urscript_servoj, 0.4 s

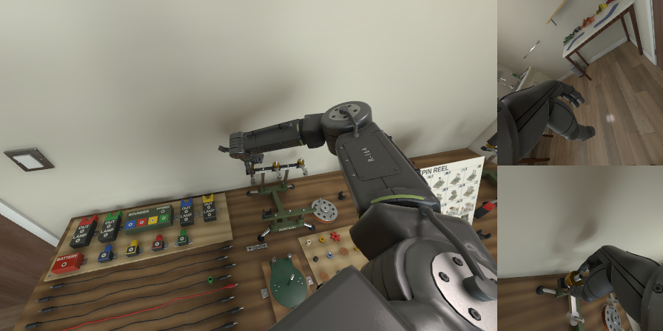R joints 93 43 -119 86 56 -75 115, 592 -327 1023, 1 0 -100, 51 -86 1, 12, tips 12 22 104, 13 56 105, 5 38 53, -8 35 47, -18 35 43. L joints 108 71 -127 61 67 -74 91, 468 685 1110, -1 0 -100, 8 -100 0, 44, tips 12 -11 105, 20 -67 105, 6 -68 105, -8 -34 55, -18 -33 50. Torso joints 868. Base. Head -30 43. Camera 124 -41 1543, 63 -37 -68, -51 -86 0
servoj([1.6261, 0.7522, -2.0738, 1.5017, 0.9824, -1.3100, 1.9992]) # right
rq_move(218) # right
set_thumb([0.012, 0.022, 0.104]) # right
set_index([0.013, 0.056, 0.105]) # right
set_middle([0.005, 0.038, 0.053]) # right
set_ring([-0.008, 0.035, 0.047]) # right
set_little([-0.018, 0.035, 0.043]) # right
servoj([1.8857, 1.2324, -2.2113, 1.0589, 1.1639, -1.2879, 1.5900]) # left
rq_move(115) # left
set_thumb([0.012, -0.011, 0.105]) # left
set_index([0.020, -0.067, 0.105]) # left
set_middle([0.006, -0.068, 0.105]) # left
set_ring([-0.008, -0.034, 0.055]) # left
set_little([-0.018, -0.033, 0.050]) # left
set_torso([0.868])
set_base([0.000, 0.000, 0.0000])
set_head([-0.5307, 0.7517])

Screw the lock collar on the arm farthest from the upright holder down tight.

servoj([1.6432, 0.7983, -2.0864, 1.5503, 0.9369, -1.2135, 1.8586]) # right
rq_move(212) # right
set_thumb([0.012, 0.021, 0.104]) # right
set_index([0.013, 0.057, 0.105]) # right
set_ring([-0.008, 0.035, 0.048]) # right
set_little([-0.018, 0.035, 0.042]) # right
servoj([1.8868, 1.2335, -2.2113, 1.0607, 1.1629, -1.2886, 1.5905]) # left
set_base([0.000, 0.000, -0.0004])
set_head([-0.5296, 0.7517])
